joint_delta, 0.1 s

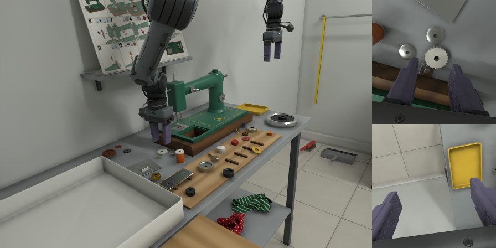R joints 61 84 -123 129 -35 -36 116, 159 -364 255, 0 0 -100, 0 100 0, 94. L joints -13 35 -26 85 -38 -49 -15, 245 305 59, 0 0 -100, 99 14 0, 43. Torso joints 691. Base. Camera -430 854 449, 66 -66 -36, -73 -68 -7

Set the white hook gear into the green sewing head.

L511494489477518508486500 B500500500
